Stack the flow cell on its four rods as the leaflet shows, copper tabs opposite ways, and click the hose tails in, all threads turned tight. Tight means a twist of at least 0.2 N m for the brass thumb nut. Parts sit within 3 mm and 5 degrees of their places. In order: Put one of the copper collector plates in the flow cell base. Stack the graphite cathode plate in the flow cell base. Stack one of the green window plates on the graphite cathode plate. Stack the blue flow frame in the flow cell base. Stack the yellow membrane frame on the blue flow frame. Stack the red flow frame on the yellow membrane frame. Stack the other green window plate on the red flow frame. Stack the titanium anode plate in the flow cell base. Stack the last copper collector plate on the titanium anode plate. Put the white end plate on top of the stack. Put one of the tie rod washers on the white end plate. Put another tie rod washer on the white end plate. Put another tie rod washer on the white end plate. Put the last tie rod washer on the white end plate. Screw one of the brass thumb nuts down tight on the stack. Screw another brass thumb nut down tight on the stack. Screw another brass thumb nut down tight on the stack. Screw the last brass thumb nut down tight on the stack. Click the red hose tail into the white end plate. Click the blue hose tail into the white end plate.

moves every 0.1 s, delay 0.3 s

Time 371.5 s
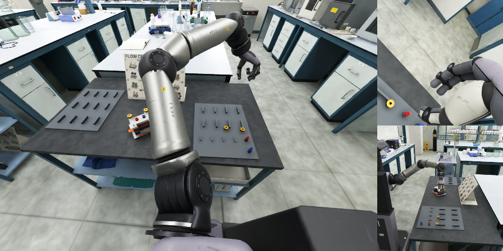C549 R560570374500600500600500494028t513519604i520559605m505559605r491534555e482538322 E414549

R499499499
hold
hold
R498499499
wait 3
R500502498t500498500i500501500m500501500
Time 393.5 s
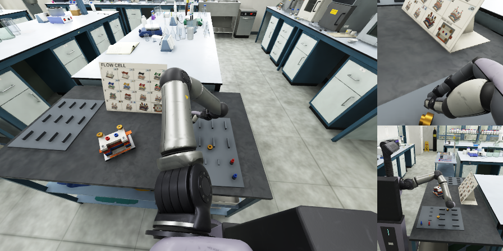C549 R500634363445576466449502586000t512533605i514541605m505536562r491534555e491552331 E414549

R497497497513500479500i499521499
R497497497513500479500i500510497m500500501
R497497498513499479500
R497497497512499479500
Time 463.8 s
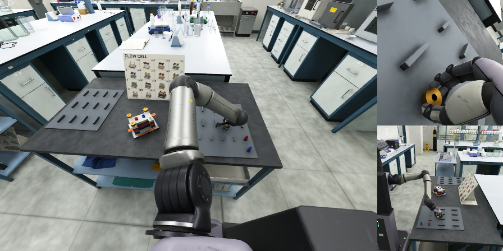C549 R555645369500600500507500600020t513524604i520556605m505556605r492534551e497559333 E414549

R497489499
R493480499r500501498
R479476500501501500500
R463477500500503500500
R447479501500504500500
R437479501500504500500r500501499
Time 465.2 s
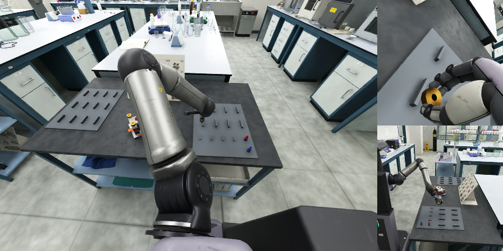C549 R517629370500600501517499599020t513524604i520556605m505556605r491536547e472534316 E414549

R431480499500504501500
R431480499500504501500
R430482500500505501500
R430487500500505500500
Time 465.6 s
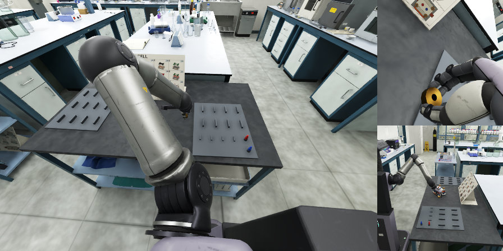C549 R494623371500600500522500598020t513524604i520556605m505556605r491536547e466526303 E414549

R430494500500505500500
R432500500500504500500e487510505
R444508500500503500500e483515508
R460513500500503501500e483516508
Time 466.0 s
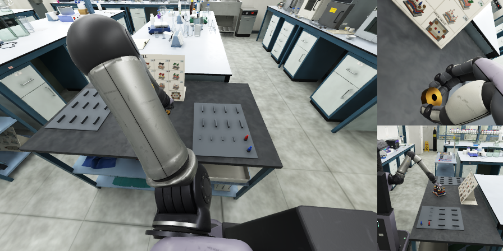C549 R471617371500600500527500596020t513524604i520556605m505556605r491536547e471519297 E414549

R478511500e487513506
R490506499e493507503
Re498503502
hold
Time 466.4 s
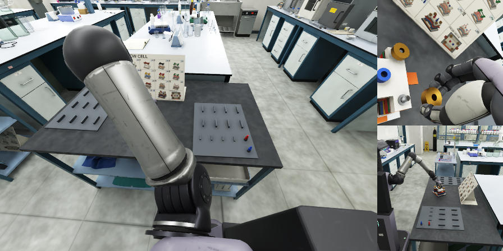C549 R451619372500600500532500595020t513524604i520556605m505556605r491536547e466523299 E414549

hold
hold
hold
R501499499
R502499499
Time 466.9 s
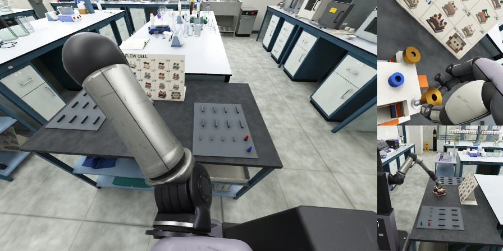C549 R449621372499600500532500595020t513524604i520556605m505556605r491536547e464524299 E414549

R502499499500500499500
hold
hold
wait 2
R499501499501500502500
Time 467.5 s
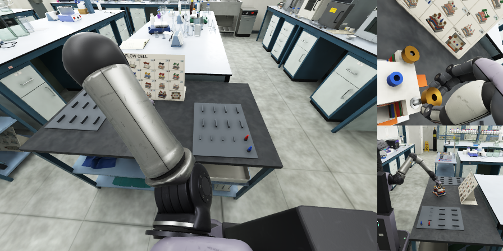C549 R449621372500600500532500595020t513524604i520556605m505556605r491536547e464524299 E414549

R499503499501500503500
R499505499501500503500
R500505499
R500505499
hold
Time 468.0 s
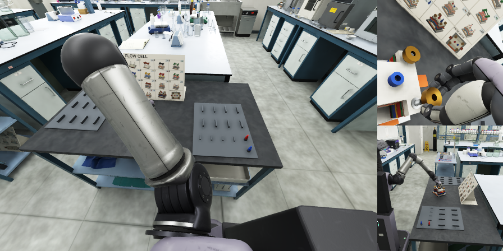C549 R449621372499600501532500595020t513524604i520556605m505556605r491536547e463525299 E414549

R500503499
R500502499
R500503499
R500503499
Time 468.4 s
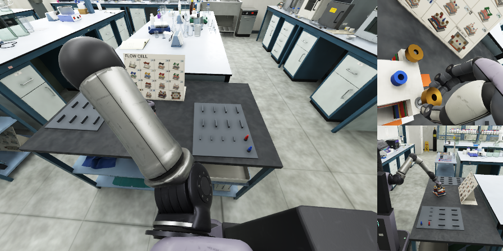C549 R449623372497600501532500595020t513524604i520556605m505556605r491536547e462526299 E414549

R500503499
R500502499
hold
R500500499
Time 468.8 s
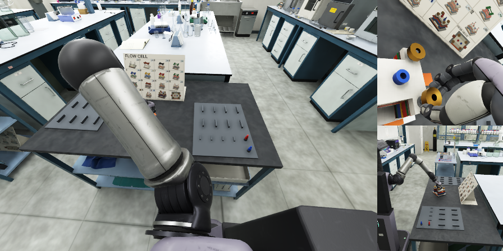C549 R449624372497600501532500595020t513524604i520555605m505556605r491536547e461527299 E414549

hold
hold
Rt501507498i499496499m500497499
Rt499500500i500499500m500499500
Rt500498500i500502500m500502500
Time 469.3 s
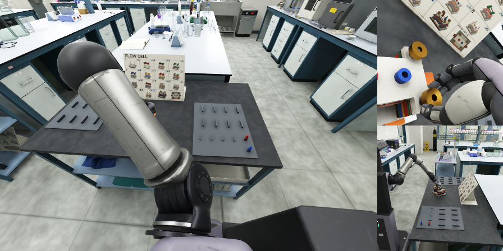C549 R448625372497600501532500595021t513522604i520555605m505556605r491536547e460527299 E414549

Rt500498500i500503500m500503500
R500500499t500497500i500504500m500504500
hold
Rr500499502
Ri500501500r500499504
R501499501r500499504
R502499505r500499505
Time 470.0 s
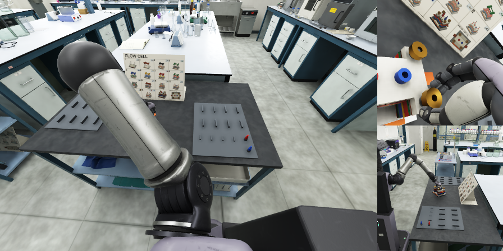C549 R448625372497600501532500595027t512519604i520559605m505560605r491536547e460527299 E414549

R501499508r500499505
R497499509
R494498511
R494499513
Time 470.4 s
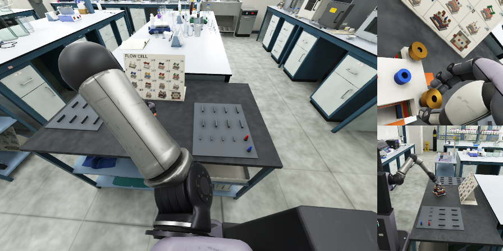C549 R449625372497600501532500595029t512519604i520560605m505560605r492534551e461528300 E414549

R497499516t503506499
R503499517t503509499
R510499515t501511499
R516499510t499510499
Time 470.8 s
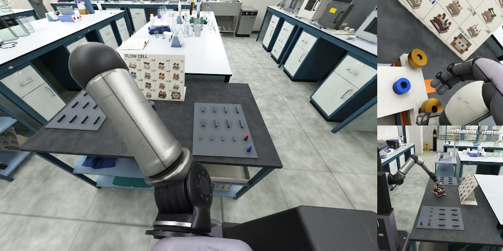C549 R447625376497600501532500595036t511512605i520560605m505560605r492534555e462529303 E414549

R519499502t497508499
R519500494t496505499
R514500487501500500500t496501500e497494491
R507500483t497498500
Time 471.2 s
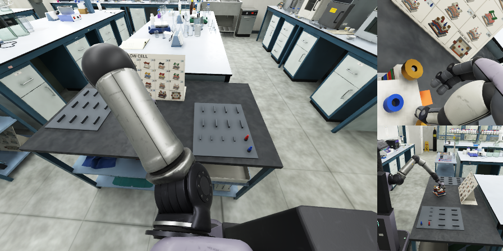C549 R449625381497600501532500595028t517519604i520560605m505560605r492534555e464530306 E414549

R499500482t499495501
R494500484t500493501
R489500487t501491502
R485499491t502490502
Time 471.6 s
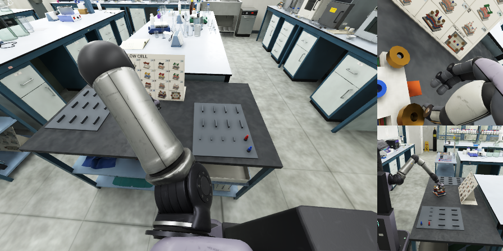C549 R454625378497600502533499595023t512525603i520560605m505560605r492534555e463528304 E414549

R483499497t503491501
R483499503t506493501
R486499509t507497500
R490499513t507501500
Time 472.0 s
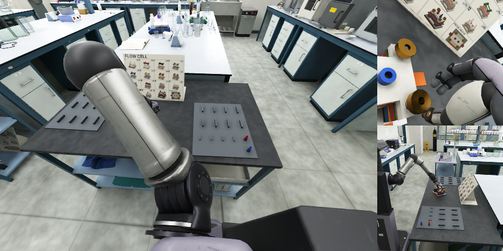C549 R452626374497600502533499594027t508520604i520560605m505560605r492534555e461528301 E414549

R497499515t506504500
R503499516t503506500
R509499513t501507500
R514499509t499507499
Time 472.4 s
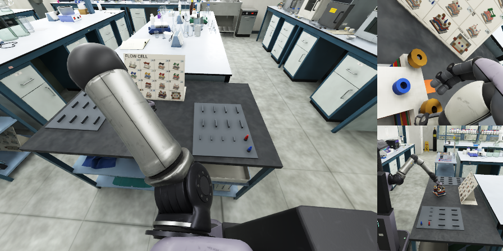C549 R447625376497600502532499595037t513511605i520560605m505560605r492534555e461529303 E414549

R518500502t497507499
R519500494t495506499
R516500487t493503500
R509500482t492499500
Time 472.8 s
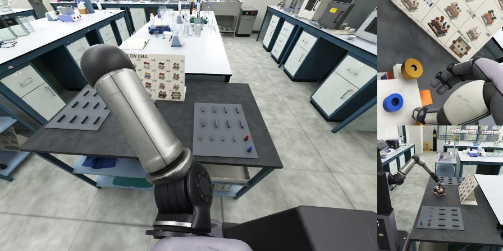C549 R449625380497600502533499594033t519515605i520560605m505560605r492534555e464530306 E414549

R500500481t492496501
R494500482t494493501
R488500486t496491501
R485500491t500490501e498500497
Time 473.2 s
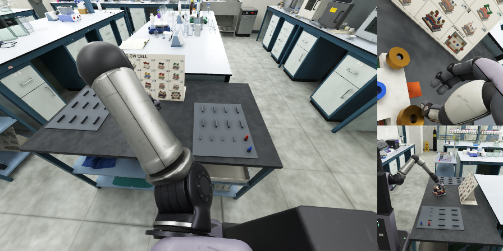C549 R454625378497600502533499594022t515525603i520560605m505560605r492534555e463529304 E414549

R484500496t502491501e501501502
R484499502t505493501e503503506
R487499508t507496501e503504509
R490499512t509500501
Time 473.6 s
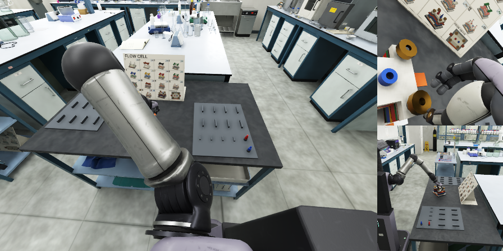C549 R452626374497600502533499594027t506520604i520560605m505560605r492534555e460528301 E414549

R496499515t509504501
R502499516t507508500
R508499515t504510500
R515500510t501511499
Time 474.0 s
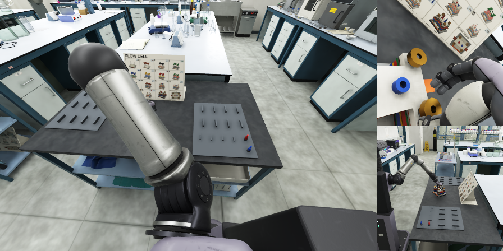C549 R448626376497600502533499595039t509509605i520560605m505560605r492534555e462529303 E414549

R519500503t498511499
R520500494t496509499
R515500486t494505499
R508500482t493500500
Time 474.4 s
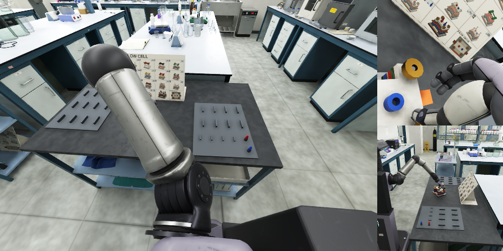C549 R449626381497600502533499595034t519514605i520560605m505560605r492534555e464530306 E414549

R500500481t493497500
R493500484t495494501
R489500487t497492501
R485499491t500490502
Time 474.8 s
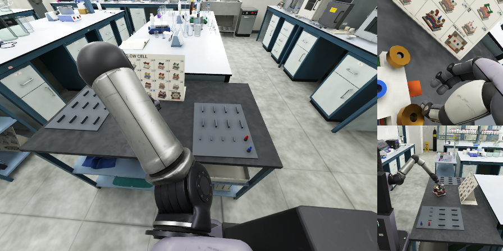C549 R454626378497600502533499594022t515526603i520560605m505560605r492534555e463529304 E414549

R484499496t502490502
R484499502t504491501
R487499508t507495501
R490499513t508499500
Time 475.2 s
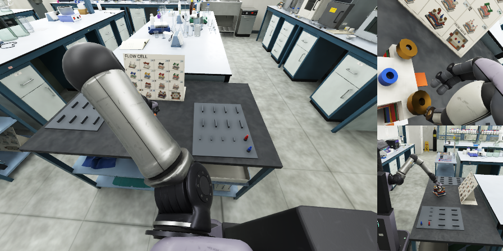C549 R452626374497600502533499594025t508523603i520560605m505560605r492534555e460528301 E414549

R496499515t508503500
R502499517t507507500
R509500515t504510500
R515499511t501511499e511501510
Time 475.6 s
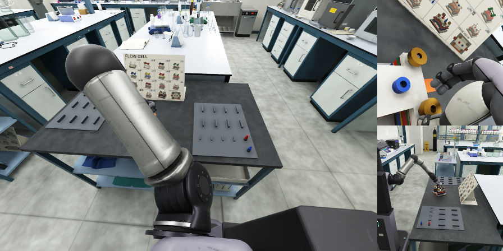C549 R448626376497600502532499595038t510509605i520560605m505560605r492534555e461529303 E414549

R519500503t498511499
R519500494t495509499
R515500486t494505500
R508500482t492501500
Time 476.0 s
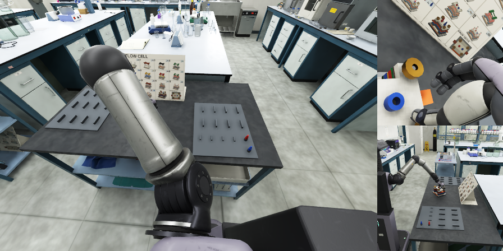C549 R449626381497600502533499595034t519514605i520560605m505560605r492534555e463531306 E414549

R500500481t493497500
R494500483t494493501
R489500487t496491501
R486500491t499489502
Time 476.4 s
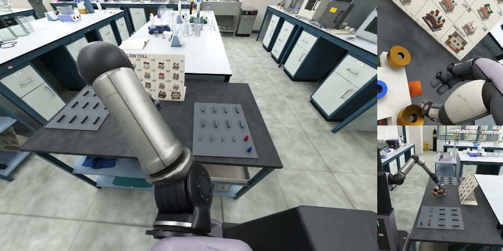C549 R454626378497600502533499594021t516527603i520560605m505560605r492534555e463529304 E414549

R486500493t502489502
R487499492t505491502
R491499492t507494501
Rt505499500
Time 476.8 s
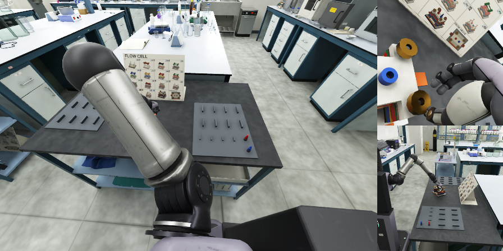C549 R452626374497600502533499594025t507523603i520560605m505560605r492534555e460528301 E414549

Rt502503500
hold
Rt500504500
hold
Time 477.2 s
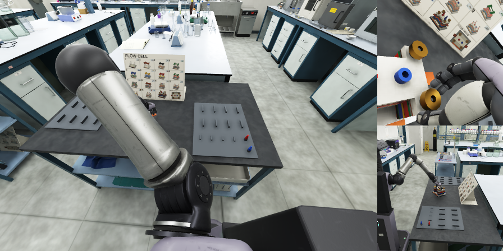C549 R449626372497600502533499595034t512514605i520560605m505560605r492534555e459528299 E414549

hold
R501499503
R501500506
R498500509
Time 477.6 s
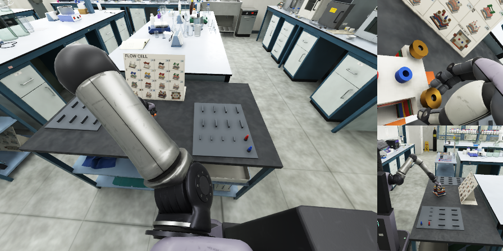C549 R449626372497600502533499595030t513518605i520560605m505560605r492534555e459528299 E414549

R495500510
R494499512t501503499
R496499515t502505499
R500499516t502507499
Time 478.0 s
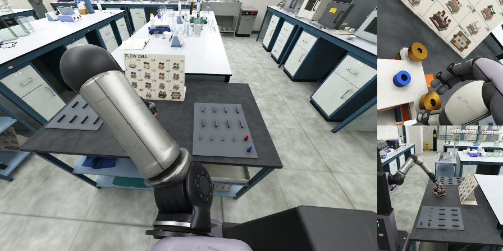C549 R448626374497600502533499595033t511515605i520560605m505560605r492534555e460529301 E414549

R506499517t501510499
R513500513t500511499
R519500507t498510499
R520500498t497508499
